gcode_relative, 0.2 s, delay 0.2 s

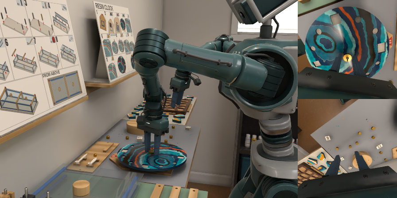R 356 -272 143, 19 -6 -98, 29 96 0, 45. L 383 77 50, 0 0 -100, 88 -48 0, 32. Base. Camera 149 1116 482, 23 -95 -22, -97 -24 2

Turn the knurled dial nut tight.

T2 G91 G1 X0.0 Y0.0 Z0.0 A0.2 B-0.2 C-11.5 S18.7
